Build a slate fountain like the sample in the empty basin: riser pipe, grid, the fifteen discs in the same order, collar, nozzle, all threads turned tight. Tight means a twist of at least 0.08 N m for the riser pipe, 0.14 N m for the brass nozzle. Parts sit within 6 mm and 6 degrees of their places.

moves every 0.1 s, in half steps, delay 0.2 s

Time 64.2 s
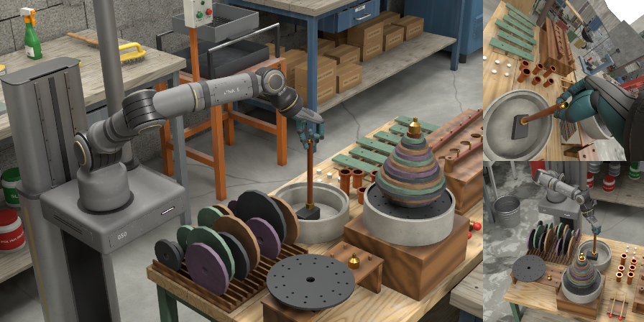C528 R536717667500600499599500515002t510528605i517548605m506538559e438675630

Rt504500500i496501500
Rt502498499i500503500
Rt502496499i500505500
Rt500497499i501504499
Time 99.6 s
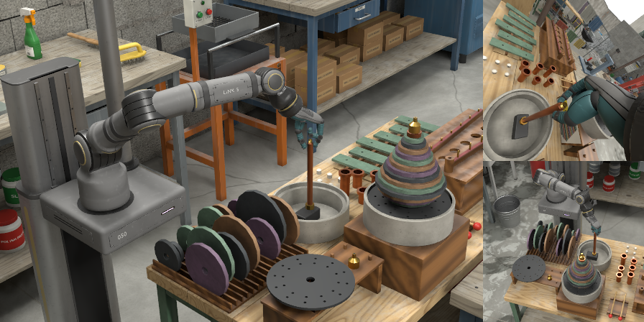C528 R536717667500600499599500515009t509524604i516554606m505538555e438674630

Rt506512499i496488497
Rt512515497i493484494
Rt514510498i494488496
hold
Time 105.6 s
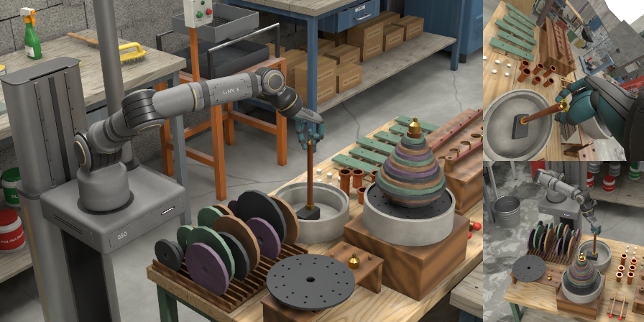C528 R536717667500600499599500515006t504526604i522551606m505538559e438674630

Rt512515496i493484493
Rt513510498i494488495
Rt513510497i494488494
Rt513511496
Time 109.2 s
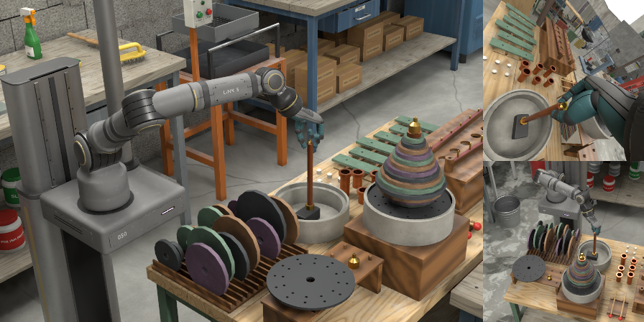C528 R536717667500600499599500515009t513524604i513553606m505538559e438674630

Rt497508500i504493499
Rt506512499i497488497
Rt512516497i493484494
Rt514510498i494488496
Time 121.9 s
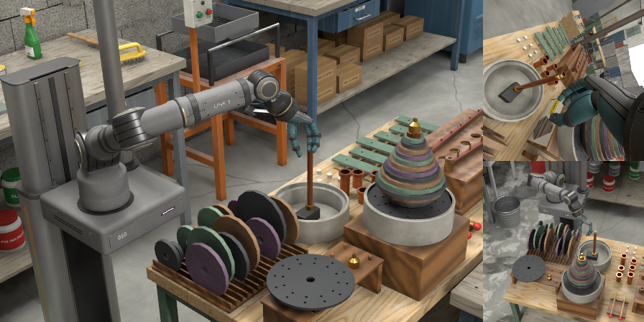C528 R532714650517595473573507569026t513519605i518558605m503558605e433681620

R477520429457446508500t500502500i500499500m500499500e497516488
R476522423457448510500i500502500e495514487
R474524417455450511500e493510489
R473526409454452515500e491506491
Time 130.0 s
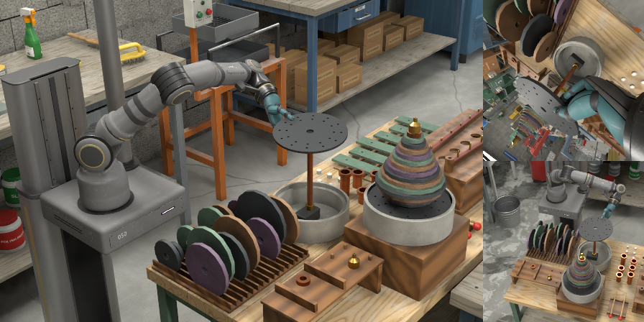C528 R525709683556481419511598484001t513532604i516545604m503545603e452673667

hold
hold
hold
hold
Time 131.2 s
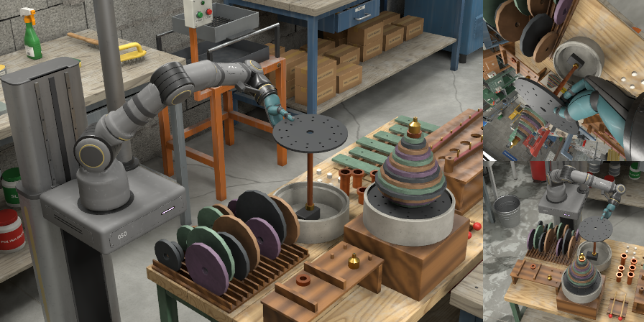C528 R525709683556481419511598484001t513532604i516545604m504546604e452673667

R500528496
R498526498
R498524498502500500500
R498526498
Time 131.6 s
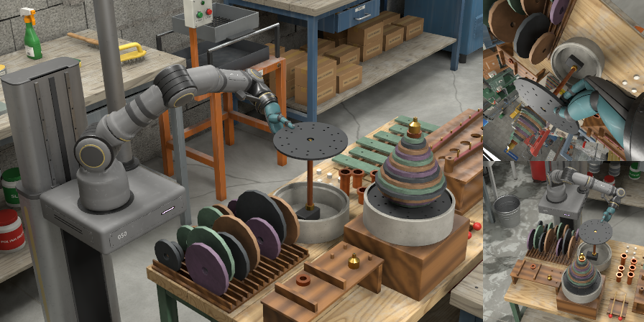C528 R526715683556479420511598483001t513532604i516545604m504546604e453675668

R498540496504500502500
R500554498508500505500
R500568498509500507500e519530494
R500572498511500507500e519532492
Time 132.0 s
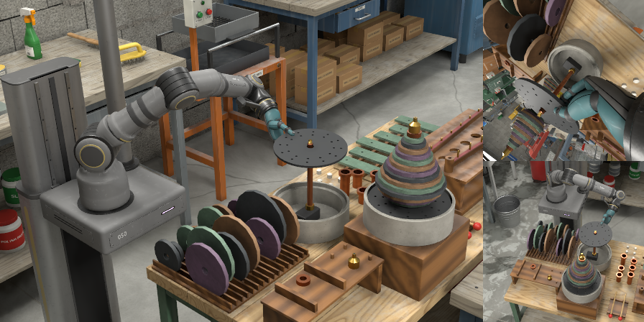C528 R525720683556481419511598484001t513532604i516545604m504546604e455677668

R498576496511500507500e519534492
R498576496511500507500e517532494
R498576498511500507500e517532496
R500574498511498507500e517532496
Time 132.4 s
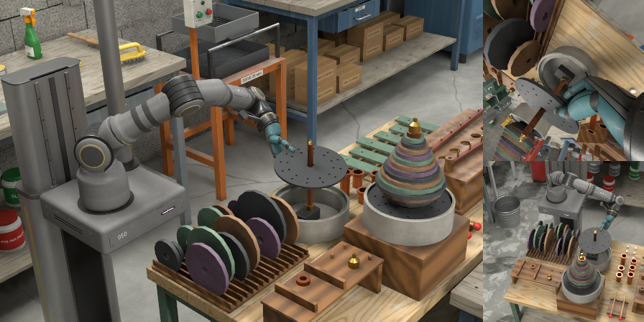C528 R526733683557489418506599490001t513532604i516545604m504546604e458682667

R500558498513500507500
R498540496517500510500
R498520496524500517500
R498512498530500521500
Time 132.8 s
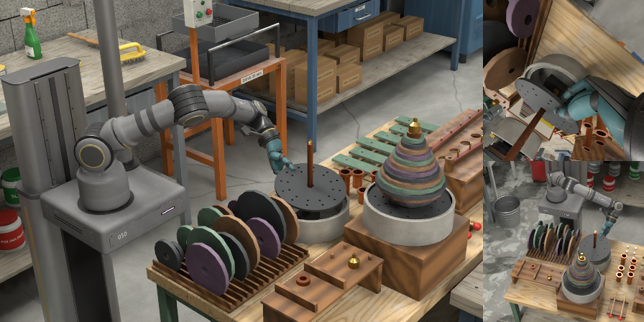C528 R526747683557497418502600498001t513532604i516545604m504546604e460687666

R500506498534500524500
R500506498536500522500
R500504496530500519500
R500502496523500514500
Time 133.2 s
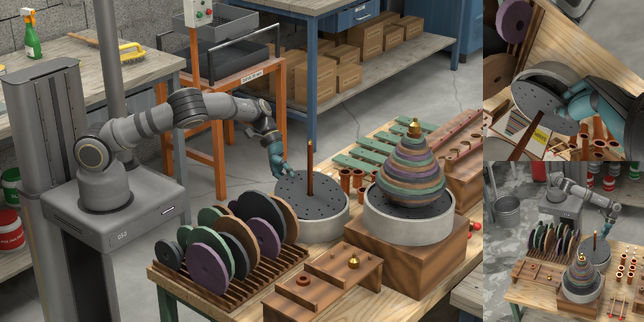C528 R526751682556520419489598517001t512533604i516546604m504546604e460687659

hold
hold
R498500498502500500500i501489495m499494497
hold
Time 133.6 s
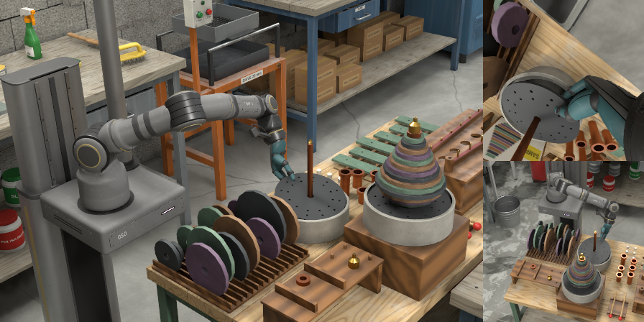C528 R526752682554534423481594529001t512534603i516547604m504547605e459687656

hold
Rt502516493i499492497m501495498
R500496500t500506498i499498499m501498499
R498494500t500499500i499501500m501500500
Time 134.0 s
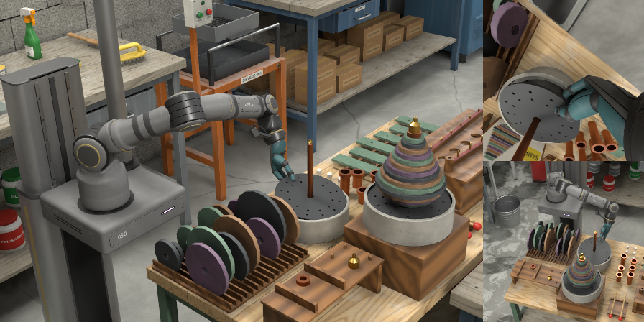C528 R526752682554535423481594529001t512534603i519547604m503548605e459687656

R498494500t500499500i500501500m500501500
R498494500t500498500i500501500m500502500
R496494502t500498500i500502500m500503500
R491494511t500493500i500506500m500506500e502504502
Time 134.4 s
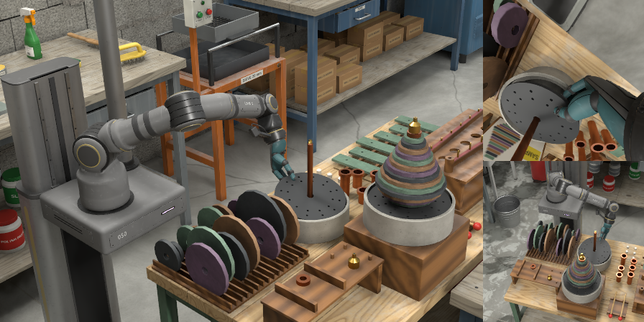C528 R526752683554535423481594529004t512532604i518549605m503549605e459687656

R484492520t500488501i500513500m500510500
R479492528t500489501i500514500
R479490530m500506500
R479488530500502500500i500502500m500503500
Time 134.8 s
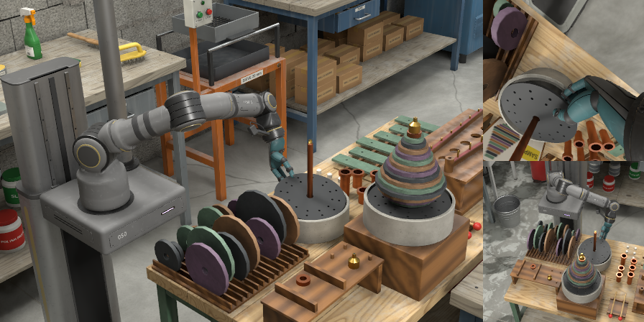C528 R524751684554535423481594529017t512526604i518556605m503555605e459687656

R479482528500506500500t501498500i500497501
R481468524502516502500m500499500
R478454516506528503500i500497500
R469454491515540508500
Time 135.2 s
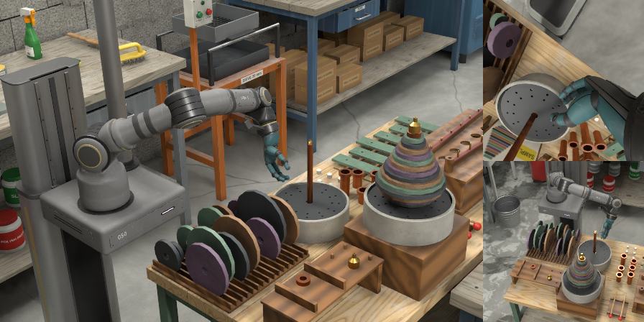C528 R521749690553535423481594529031t512519605i518564605m503562605e459686659

R454466461529546513500e485486450
R444478436541550516500e473484411
R438486423547550515500e459482389
R434488419549552511500e444482382
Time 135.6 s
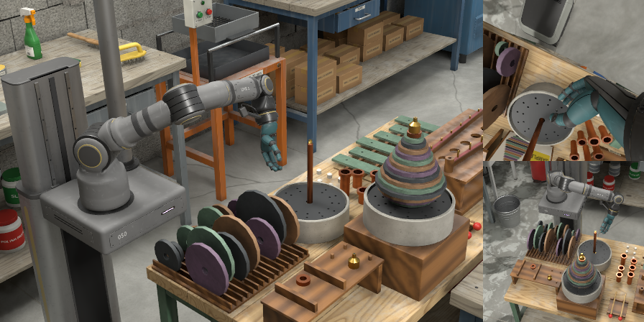C528 R515742690534543417485590541030t513518605i518560605m503561605e458683658

R432490417552552507500e428486376
R427490412552552503500e407490372
R421490405552552499500e385496371
R414490399549550497500e360506377
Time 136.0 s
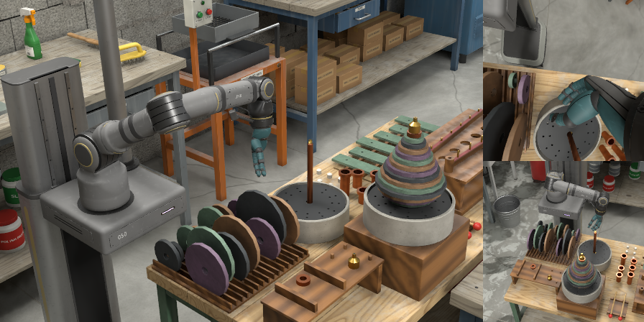C528 R503741677506568427495573568030t513518605i518561605m503560605e449680638

R410490394547548493500e341518389
R406490394543544490500e329532406
R404490394539540490500e321542427
R404492394535538488500e316554451
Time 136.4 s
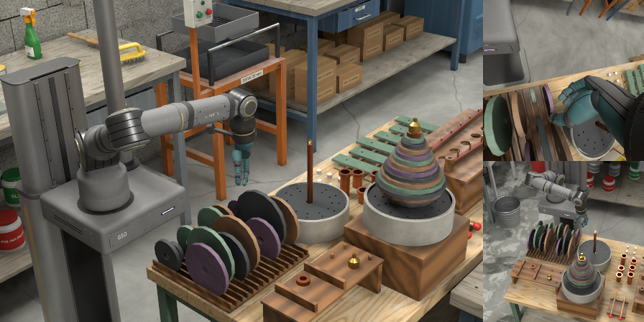C528 R488740660489587451520550584030t513518605i518561605m503560605e426681616

R404494394531534487500e320562475
R404494394528532487500e327568498
R404494394526530487500
R404494396526530485500
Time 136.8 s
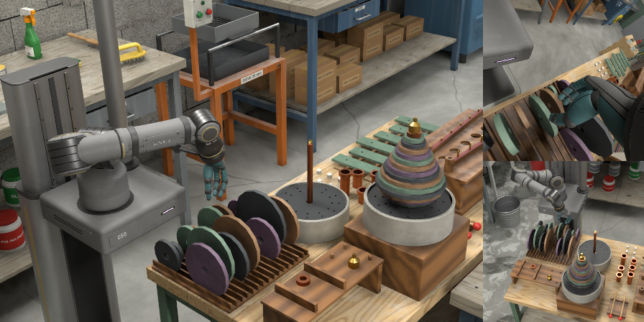C528 R472739643488596475543528586030t513518605i518561605m503560605e395689606

R404498398524530484500
R415514409520526484500
R429534424515522488500e421566546
R457550449511514493500e451552531
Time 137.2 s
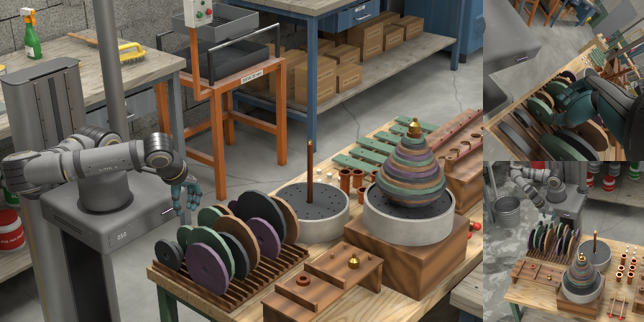C528 R455738625494600493560509579030t513518605i518561605m503560605e368702611

R479552474e476538516
R493538491e493516505
hold
hold
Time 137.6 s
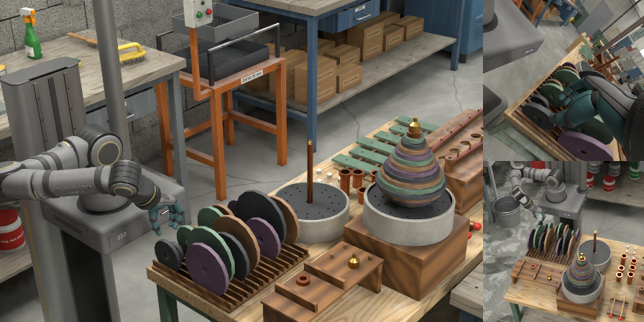C528 R446745616500600501568499573030t513518605i518561605m503560605e357711618

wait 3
R502500498
R504500500
hold
hold
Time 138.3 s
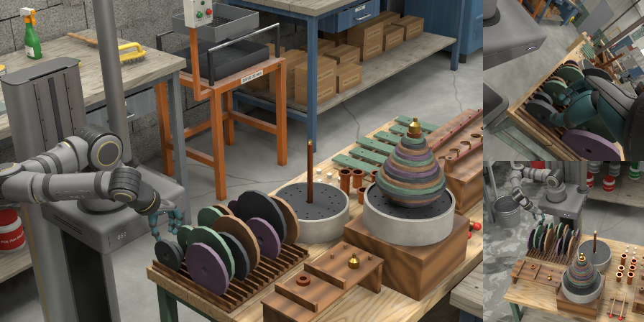C528 R445748615500600501568500573030t513518605i518561605m503560605e357712618

hold
hold
R500518498t500505500i500495500m500495500
R500534498
R502544498t500505500i500495500m500495500
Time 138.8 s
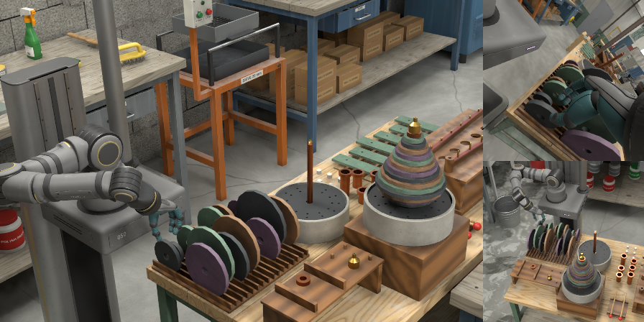C528 R446748616500600501568500573030t513518605i518561605m503560605e357712618

R502542498t500505500i500495500m500494500
R500530498i500495500m500495500
Rt499505500i500495500m500494500
R500504500t499505500i500495500m500494500
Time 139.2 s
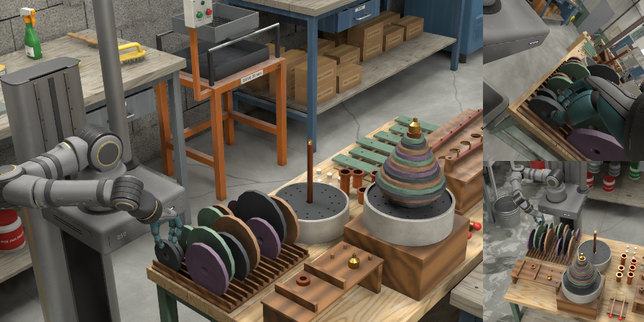C528 R446754615500600501568500573018t513524605i518555605m503554606e357714618

Rt500505500i500495500m500494500
Rt500501500i500494500m500499500
Rt500503499i500499499m500498499
Rt501511497i499495498m500496498
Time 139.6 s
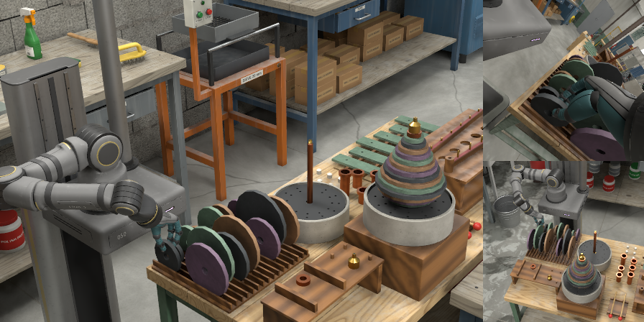C528 R446756615500600501568500573009t513528605i518549606m503548606e356714618

Rt502519493i499491496m500494497
Rt502522491i499488495m501492496
hold
Rt502520492i499487495m501491496
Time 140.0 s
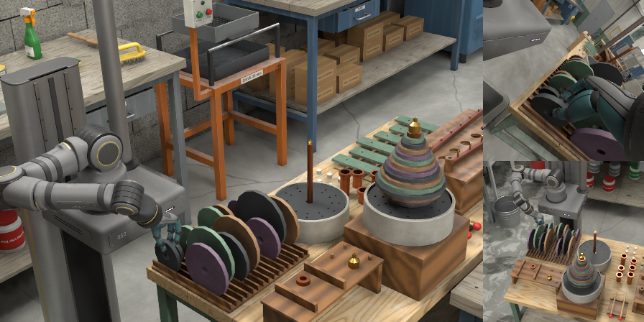C528 R446756615500600501568500573007t513529605i518548605m503548606e356714618

R502496500
R502480500
R500458498
R500424498e504478496
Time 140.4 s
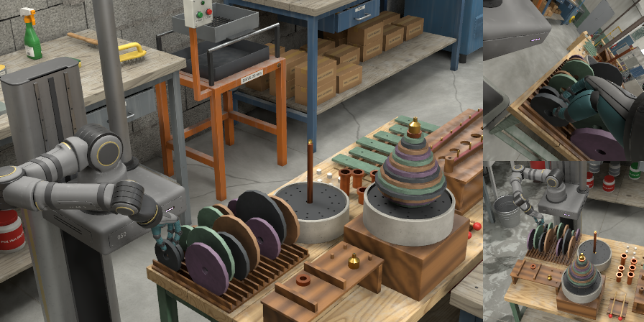C528 R446756615500600501568500573006t513530605i518548605m504548606e356714618

R500396498e511468493
R502374500
R502368502500498500500
R511376507493494505500
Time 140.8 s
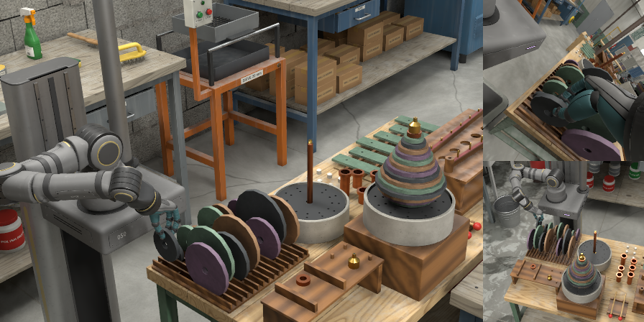C528 R446745615500600500568500573006t513530605i518548605m504548606e357711617

R524394517487486511500
R545428531476474520500
R560460542465462527500
R567482549457456528500
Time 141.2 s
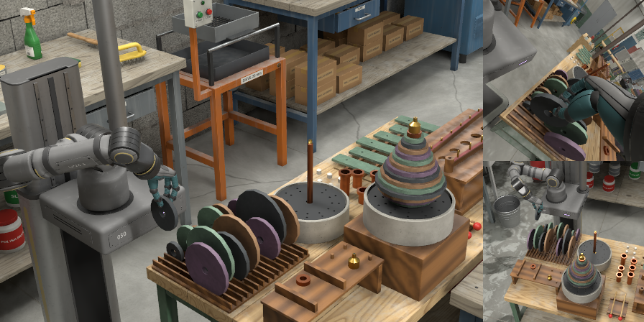C528 R447723616497600497566504575006t513530605i518548605m504548606e362700615

R569490551453454527500e620422490
R569492553449454523500e618428504
R569492553448454519500e617430518
R571490556446454515500e613432532
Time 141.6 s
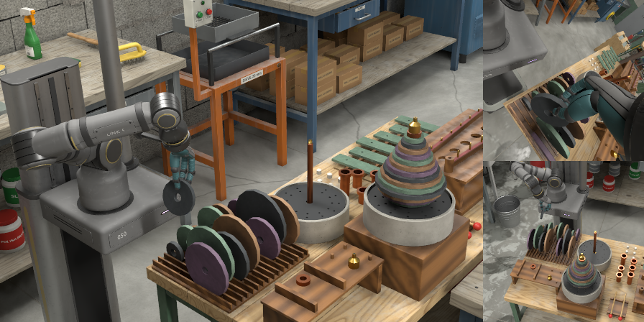C528 R458718623485595471543532584006t513530605i518548606m504548606e381685611

R570490558446454513500
R576490560445454508500
R584490565445454504500
R591488570446454500500
